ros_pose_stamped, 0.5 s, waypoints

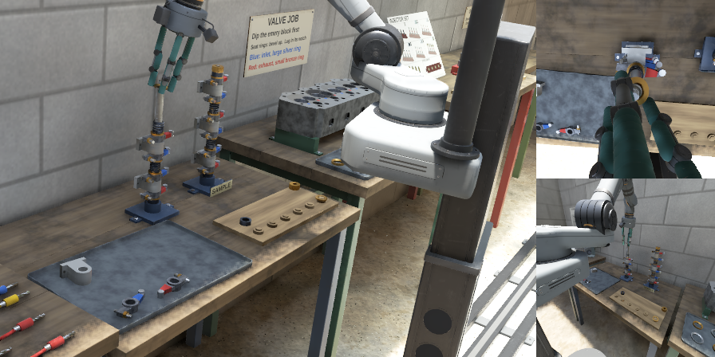R 656 -6 349, 19 13 -97, 53 -85 -1, 40. Base. Camera -172 1478 812, 31 -87 -37, -92 -38 12
pose: {position: {x: 0.6559, y: -0.0060, z: 0.3493}, orientation: {x: -0.955, y: -0.274, z: -0.112, w: 0.035}}
gripper: {position: 0.0398}
base: {forward: 0.0000, left: 0.0000, turn_left: 0.000}

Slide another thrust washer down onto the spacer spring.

pose: {position: {x: 0.6552, y: -0.0040, z: 0.3833}, orientation: {x: -0.948, y: -0.295, z: -0.110, w: -0.048}}
gripper: {position: 0.0383}
